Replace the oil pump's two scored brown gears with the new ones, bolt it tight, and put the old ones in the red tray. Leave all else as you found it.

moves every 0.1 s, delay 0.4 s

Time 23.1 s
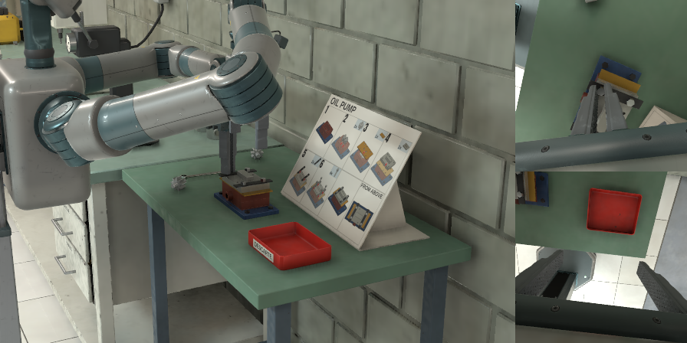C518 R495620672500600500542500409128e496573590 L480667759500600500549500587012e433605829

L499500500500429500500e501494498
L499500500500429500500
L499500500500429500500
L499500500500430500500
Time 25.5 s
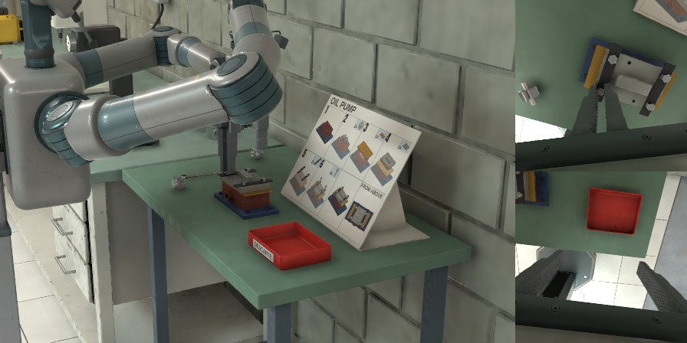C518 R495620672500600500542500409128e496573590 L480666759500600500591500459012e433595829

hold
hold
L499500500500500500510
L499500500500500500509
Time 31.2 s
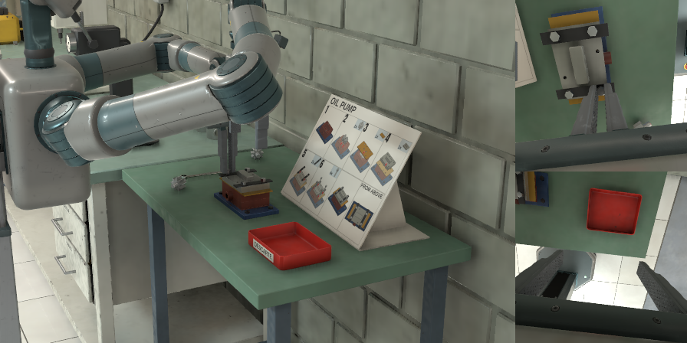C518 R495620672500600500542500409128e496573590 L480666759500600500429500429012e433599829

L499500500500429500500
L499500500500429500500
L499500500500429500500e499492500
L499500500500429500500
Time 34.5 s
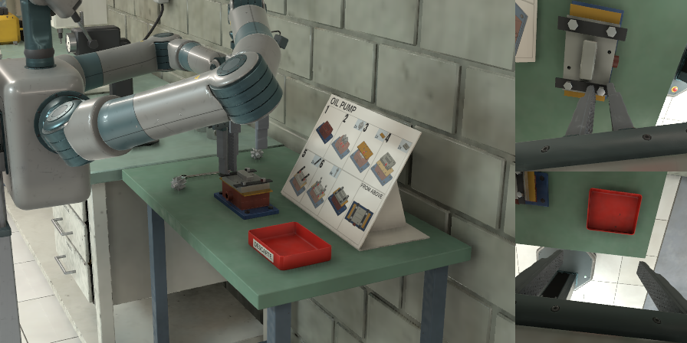C518 R495620672500600500542500409128e496573590 L480666759500600500415500447021e433600829

L499500500500572500500
L499500500500572500500
L499501500500573500500
L499501500500573500500e501503499
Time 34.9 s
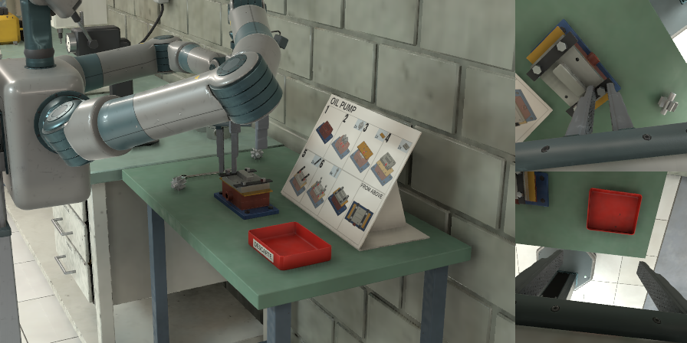C518 R495620672500600500542500409128e496573590 L480666759500600500404500529021e433601829

L499501500500573500500
L499500500500572499500
L499500500499567500500
L499500500499559500500e500501500
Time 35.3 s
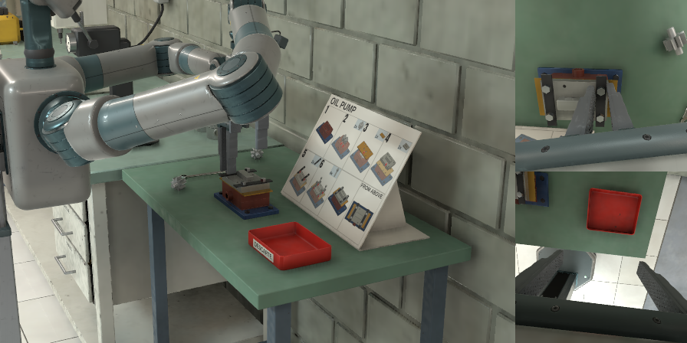C518 R495620672500600500542500409128e496573590 L480666759500600500459500591021e434603829

L499501500500540500500
L499501500500522500479
hold
hold
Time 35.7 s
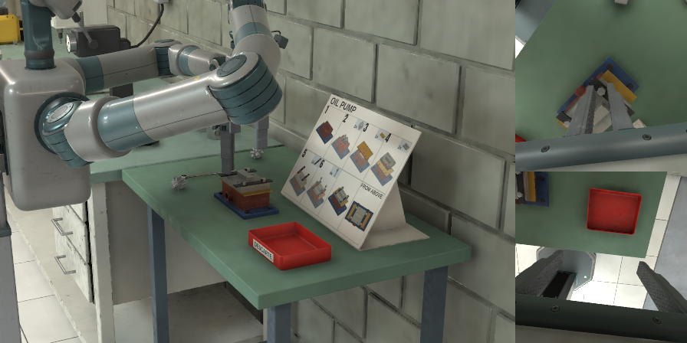C518 R495620672500600500542500409128e496574590 L481666759500600500543500590021e434605829

hold
L499501500500498500500
L499501500500480500500
L499501500500457500500
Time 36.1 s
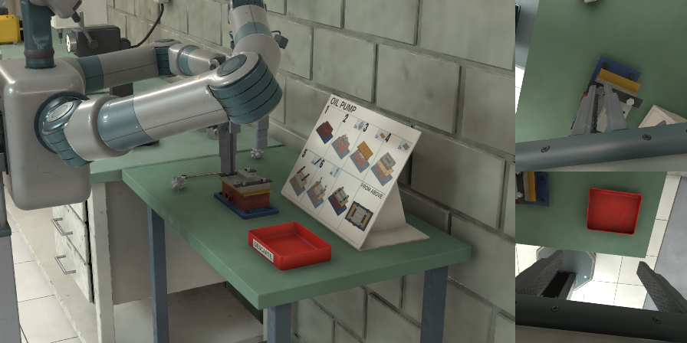C518 R495620672500600500542500409128e496573590 L481666759500600500554500584012e434604829

L499501500500438499500
L499501500500431499500
L499501500500429500500e499495501
L498501500500428500500
L498501500500427500500
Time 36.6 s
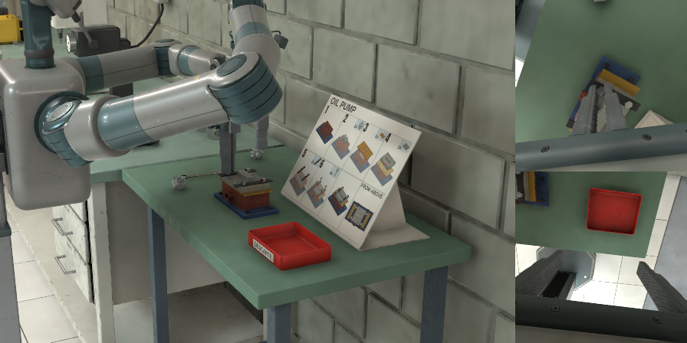C518 R495620672500600500542500409128e496573590 L481666759500600500528500596012e434604829

L499501500500428500500
L499501500500428500500e501494498
L499501500500428500500
L499501500500427500500
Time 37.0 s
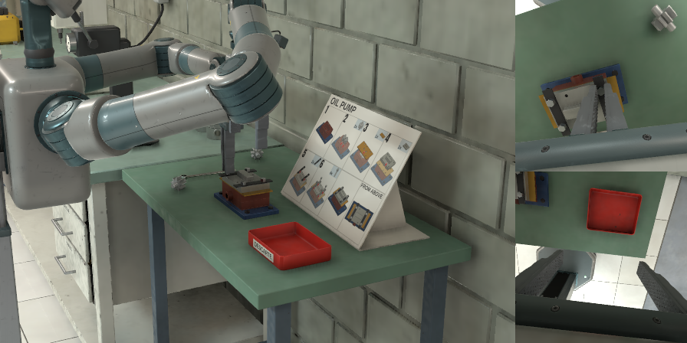C518 R495620672500600500542500409128e496573590 L481666759500600500438500579012e433603829

L499501500500427500500
L499501500500428500500e501493498
L499501499500428500500
L499501500500428500500
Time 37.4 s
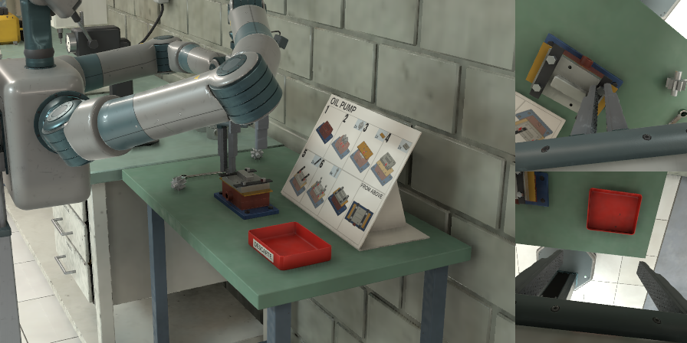C518 R495620672500600500542500409128e496574590 L480666759500600500400500506012e433601829

L499501500500427500500
L499501500500427500500e500493499
L500501500500427500500
L500501500500428500500
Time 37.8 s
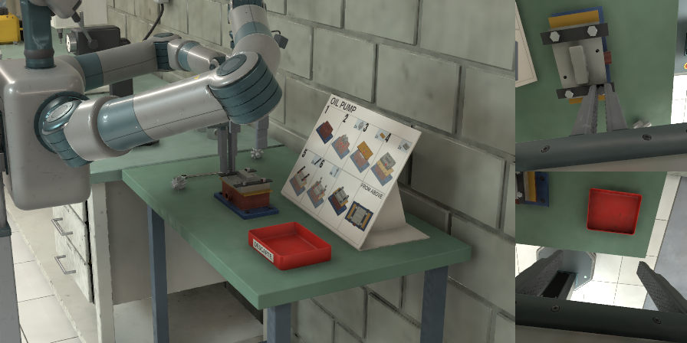C518 R495620672500600500542500409128e496573590 L480666759500600500430500429012e433599829

L500500500500428500500
L500499500500428500500e499492500
L500498500500429500500
L500498500500447500500
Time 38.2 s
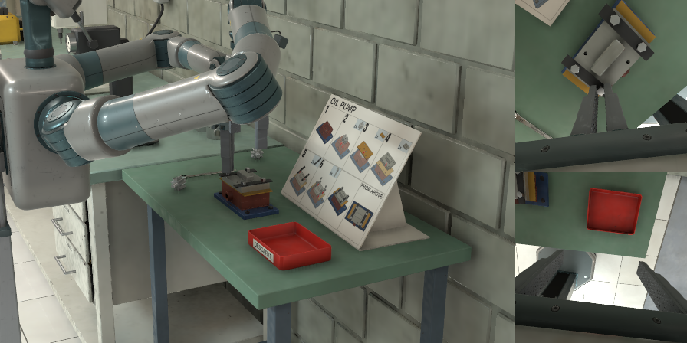C518 R495620672500600500542500409128e496573590 L480666759500600500508500400012e433597829

L499498500500470499500
L499500500500489499500
L499500501
hold
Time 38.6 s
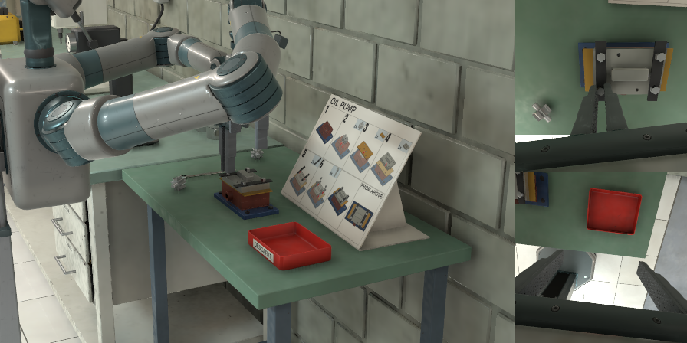C518 R495620672500600500542500409128e496573590 L480665759499600500572501431012e433595828

hold
L499500500500500500510
L499500500500500500509
hold
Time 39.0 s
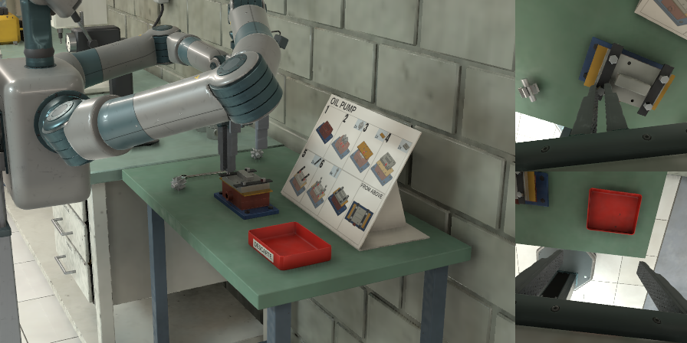C518 R495620672500600500542500409128e496573590 L480665759500600500583500444012e433594829

L499501500
hold
hold
hold
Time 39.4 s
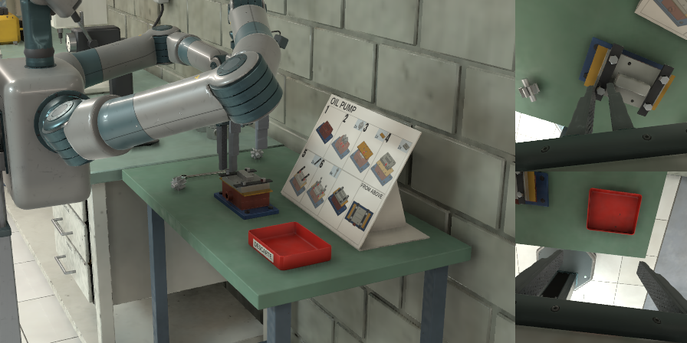C518 R495620672500600500542500409128e496573590 L481665759500600500583500444021e433594829

L499496500
L499491500500503500500
L501487498500514500500
L504489497500529500500
L507493495500547500500
L509498494500559499500e508502492
L510500493500566499500
L510501493500568499500
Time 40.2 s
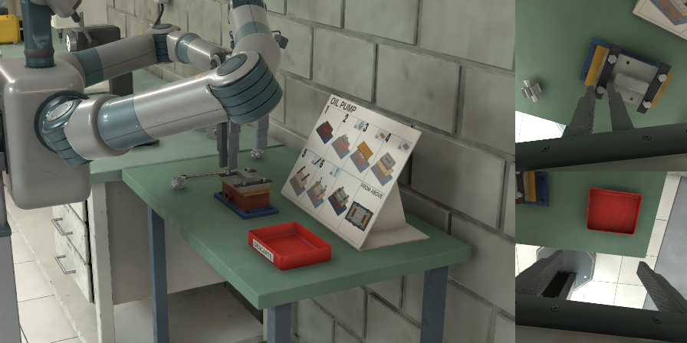C518 R495620672500600500542500409128e496573590 L481662758499600500578500437021e433593828

L511501492500569500500
L511502492500569500500
L511502492500569500500e510507490
L510502493500569499500e509504490
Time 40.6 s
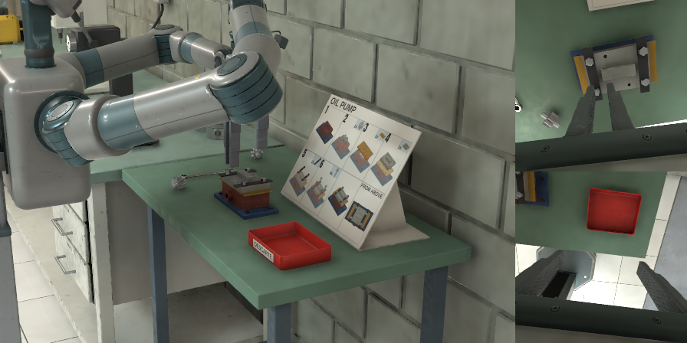C518 R495620672500600500542500409128e496573590 L484661756500600500522500402021e436595825

L510502493500569499500e508504491
L510502493500569499500e508505491
L511502492500569499500e509507490
L511501493500569499500e508506491
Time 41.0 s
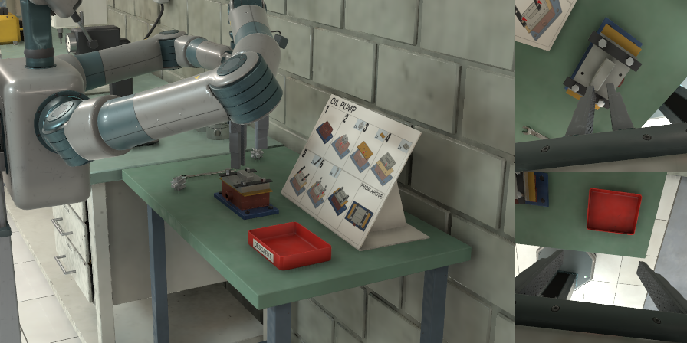C518 R495620672500600500542500409128e496573590 L488661754499600500444499417021e440597822

L510501493500569500500e509505489
L510501493500569500500e508504490
L511502492500569500500e508506490
L511502492500569499500e507505491
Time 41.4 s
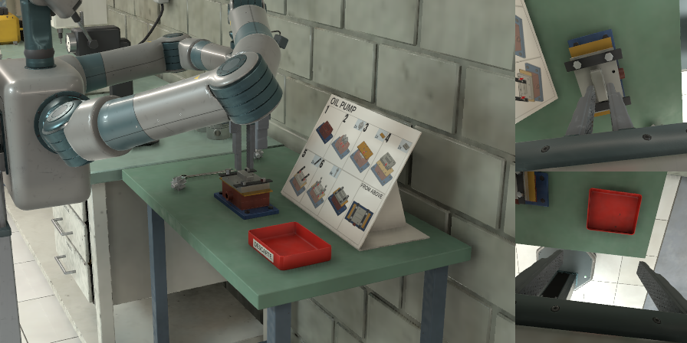C518 R495620672500600500542500409128e496573590 L493662751500600500400500494021e442599819

L511502492500569499500e508504489
L510502493500569499500e507502490
L510501493499569500500
L510501493499569500500
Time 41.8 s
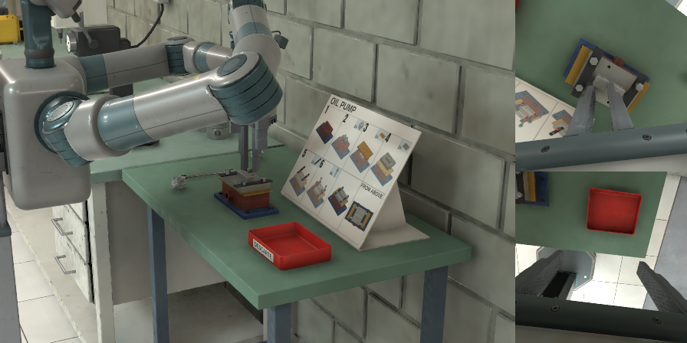C518 R495620672500600500542500409128e496573590 L497662748500600500427500568021e445601815

L510503494499567500500
L508505494500562499500
L506510495500544499500
L503514497
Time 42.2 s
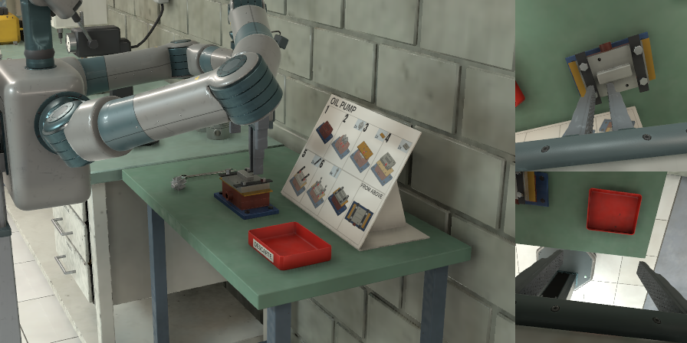C518 R495620672500600500542500409128e496573590 L500662746500600500489500599021e448602812

L501513499e500504500
L500509501
L499504501
hold
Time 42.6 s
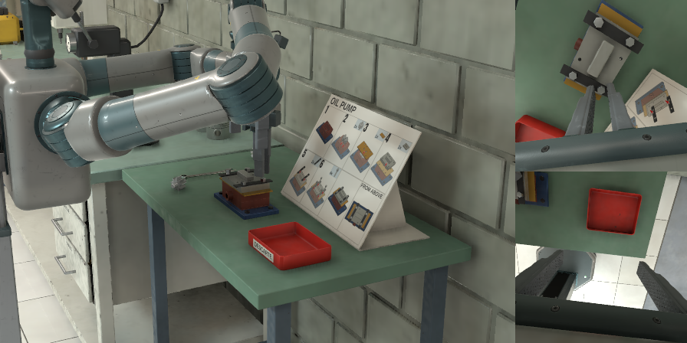C518 R495620672500600500542500409128e496573590 L503664744500600500552500585021e450605809

hold
hold
L499500500500500500479
hold
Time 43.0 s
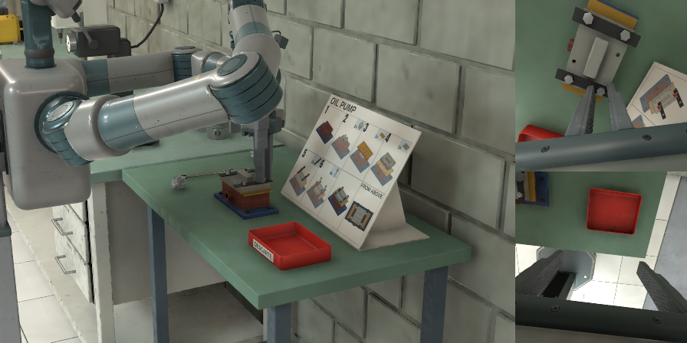C518 R495620672500600500542500409128e496573590 L504667744500600500554500584021e450606809

hold
hold
L499500500500488500500
L499500500500466500500
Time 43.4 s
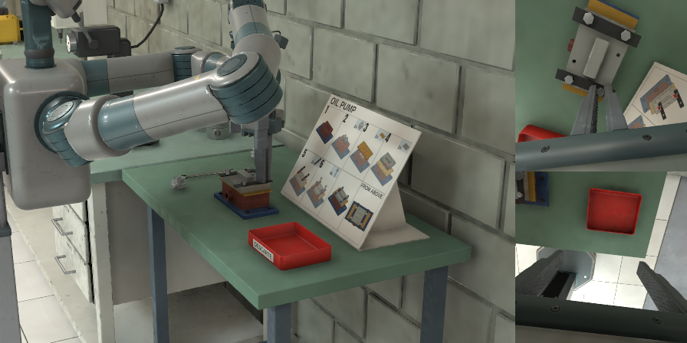C518 R495620672500600500542500409128e496573590 L504667744500600500554500584012e450606809

L499500500500446500500
L499500500500434500500
L499500500500431500500e500498500
L499500500500430500500
L499500500500430500500
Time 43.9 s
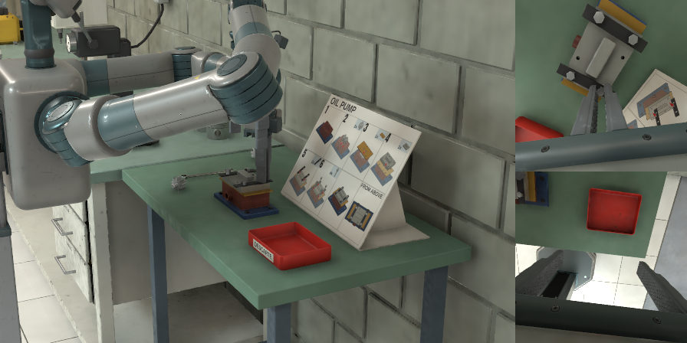C518 R495620672500600500542500409128e496573590 L504667744500600500526500596012e450606809

L499500500501430500500e501496498
L499500500501430500500
L499500500501430500500
L499500500500430500500e499497501
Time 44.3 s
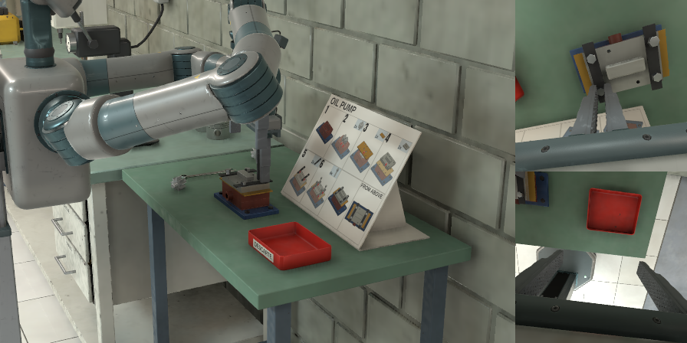C518 R495620672500600500542500409128e496573590 L504667744500600500448500585012e450606809

L499500500500430500500
L499500500500430500500
L499500500500430500500
L499500500500430500500e499496501
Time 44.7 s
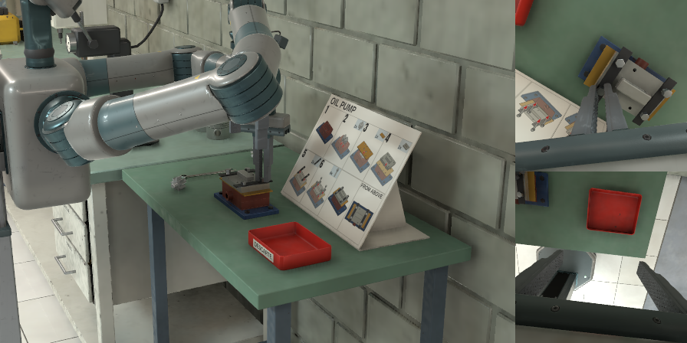C518 R495620672500600500542500409128e496573590 L503667744500600500402500520012e450605809

L499500500500430500500
L499500500500430500500
L499500500500430500500
L499500500500430500500
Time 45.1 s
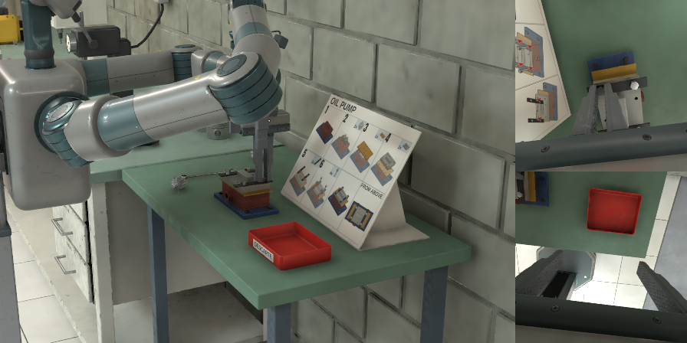C518 R495620672500600500542500409128e496573590 L503667744500600500419500441012e450605809

L499500500500430500500e500497500
L499500500500430500500
L499500500500430500500
L499500500500430500500e501495498
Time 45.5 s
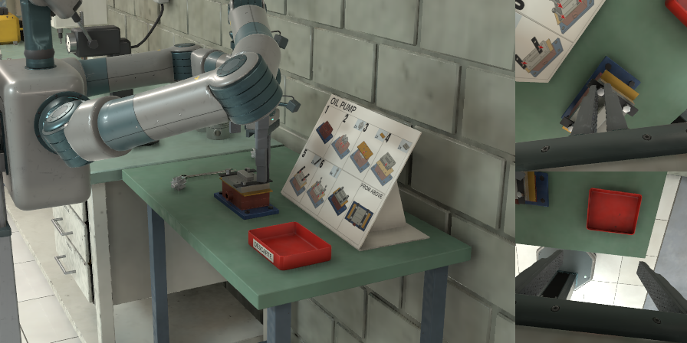C518 R495620672500600500542500409128e496573590 L503667744500600500488500401012e450604809

L499500500500430500500
L499500500500430500500
L499500500500430500500
L499500500500443500500e499495501
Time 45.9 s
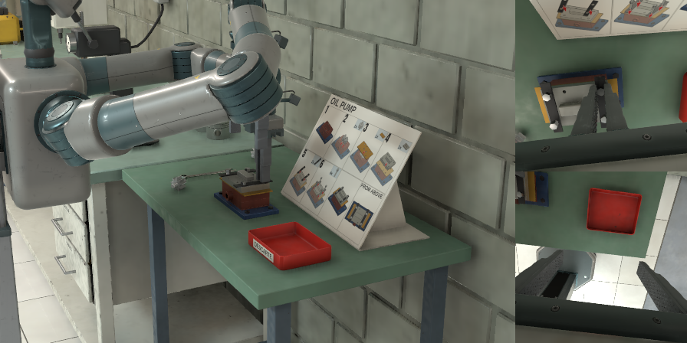C518 R495620672500600500542500409128e496573590 L503667744500600500572500431012e450603809

L499500500500464500500
hold
hold
hold
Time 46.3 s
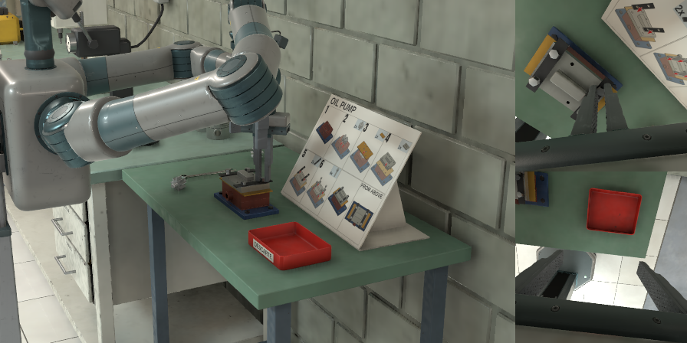C518 R495620672500600500542500409128e496574590 L503667744500600500600500499012e449602809

hold
L499500500500500500510
L499500500500500500509
hold
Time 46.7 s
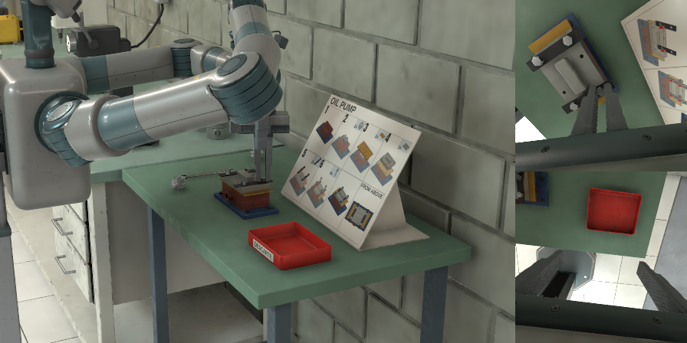C518 R495620672500600500542500409128e496573590 L503667744500600500600500507012e449601809

hold
L499501501500513500500
L499501501500536500500
L499501501500557500500
L498500500500568500500
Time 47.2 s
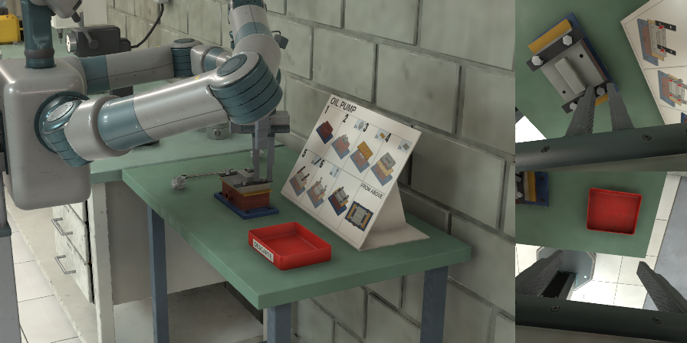C518 R495620672500600500542500409128e496573590 L504667744500600500600500507021e449601809

L498500500500572500500e500502500
L499500500500573500500
L499500501500573500500
L499500501500573500500e500502500
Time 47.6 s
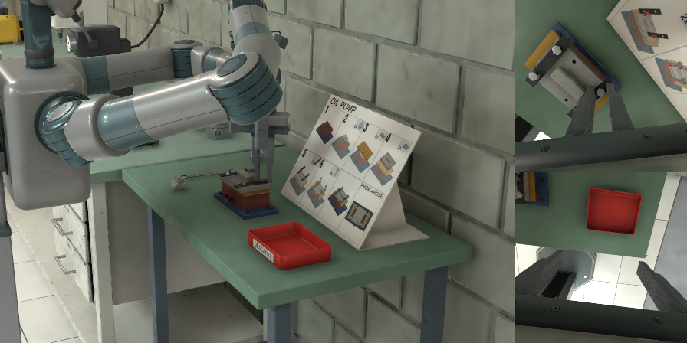C518 R495620672500600500542500409128e496573590 L504667744499600500589500455021e450602809

L499501501500573499500
L499501500500573499500
L499501500500572500500e500502500
L498500500500572500500
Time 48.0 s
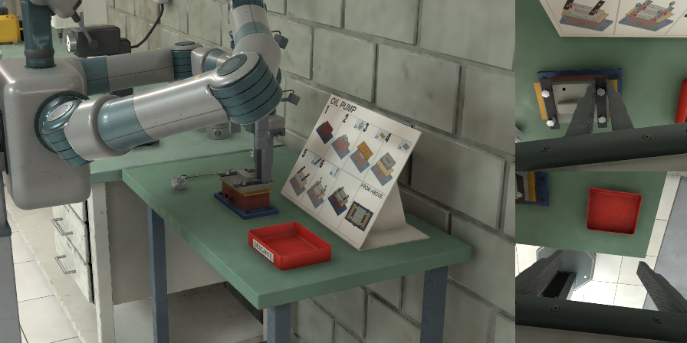C518 R495620672500600500542500409128e496573590 L504667744499600500535500406021e450603809

L499500500500572500500
L498501500500573500500e499500501
L499500501500573500500
L499500501500573500500
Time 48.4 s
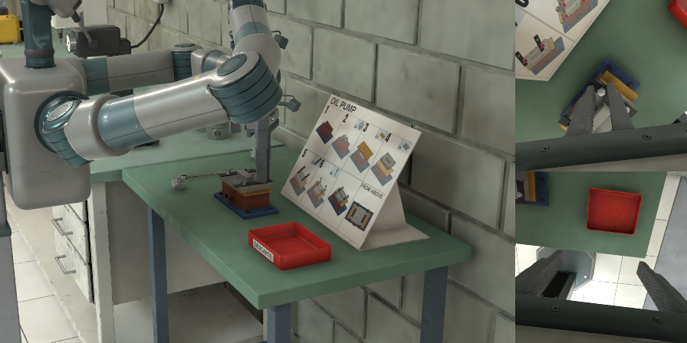C518 R495620672500600500542500409128e496573590 L504667744500600500443500418021e450604809

L499500501500573500500
L499501500500573499500e501501499
L499501500500572499500
L499500500500572499500
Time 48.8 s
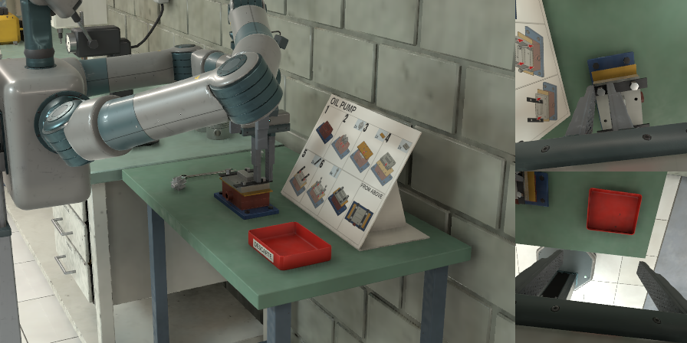C518 R495620672500600500542500409128e496574590 L504667744500600500401500489021e450604809

L499501500500572500500
L499500501500573500500e500501500
L499500500500573500500
L499500500500570500500
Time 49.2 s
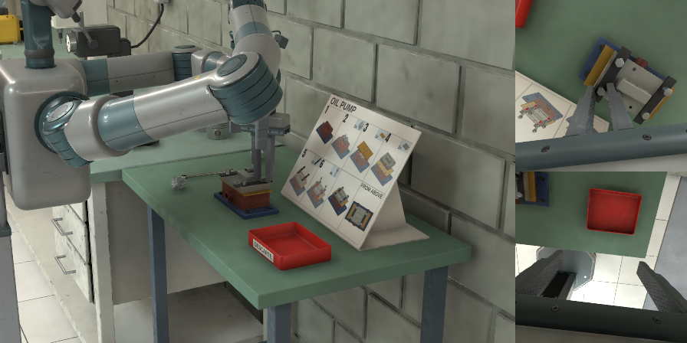C518 R495620672500600500542500409128e496573590 L504667744500600500420500559021e450605809

L499500500499563500500
L499501501499548500500e500498500
L499501501500529500500
L498500501500512500479
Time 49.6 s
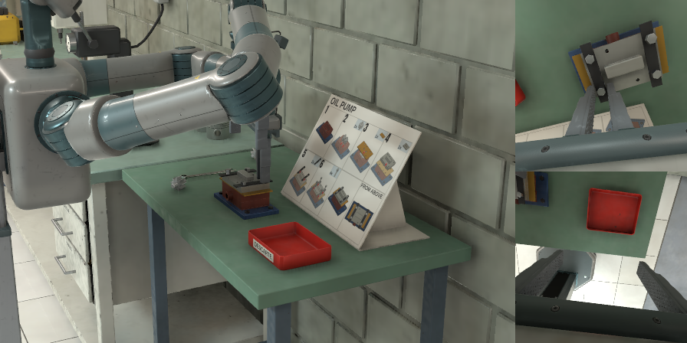C518 R495620672500600500542500409128e496573590 L504667744500600500502500600021e450606809

L498500500
hold
hold
L499500500500489500500
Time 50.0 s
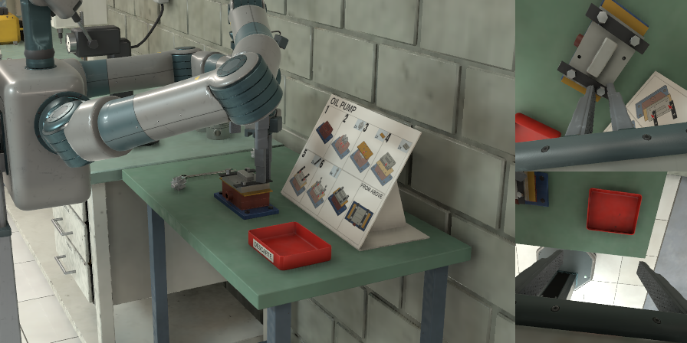C518 R495620672500600500542500409128e496574590 L504667744500600500544500590021e450605809

L499500500500468500500
L499500500500447500500
L499500500500435500500
L499500500500431500500
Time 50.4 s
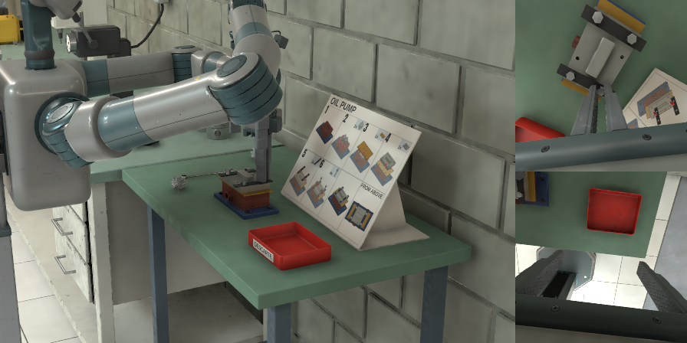C518 R495620672500600500542500409128e496574590 L504667744500600500544500590012e450605809

L499500500500430500500e500497500
L499500500500429500500
L499500500501429500500
L499500500501429500500
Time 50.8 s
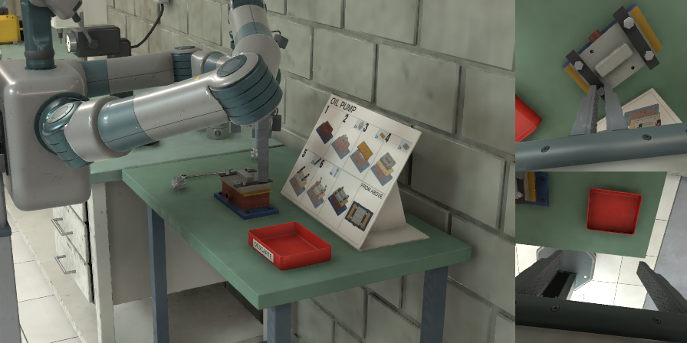C518 R495620672500600500542500409128e496574590 L504667744500600500477500597012e450606809

L499500500500429500500e501496498
Re499498500 L499500500500429500500
L499500500500429500500
L499500500500430500500
